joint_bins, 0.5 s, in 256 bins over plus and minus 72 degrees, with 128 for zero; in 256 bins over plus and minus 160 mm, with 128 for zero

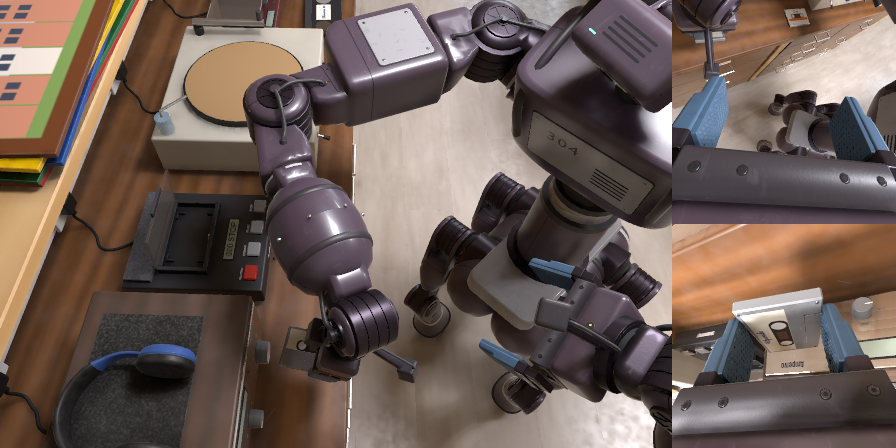R joints 101 45 -76 96 77 -99 127, 680 -89 136, 11 -29 -95, 82 56 -8, 63. L joints 74 50 -10 120 -73 85 8, 554 90 379, -5 -81 -58, -94 -17 31, 94. Torso joints 154. Camera 853 118 892, -38 -41 -83, -73 68 0

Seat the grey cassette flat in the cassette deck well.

122 158 128 159 127 142 83 143 129 128 128 128 128 128 128 255 127
